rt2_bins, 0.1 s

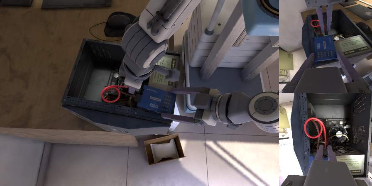R 512 -596 199, -5 -17 -98, -96 27 1, 13. L 559 -485 196, -25 -73 -64, -95 32 0, 69. Camera 721 -540 728, -34 -6 -94, -5 100 -5

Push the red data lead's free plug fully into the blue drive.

0 128 128 128 128 128 128 255 128 128 128 128 128 128 67
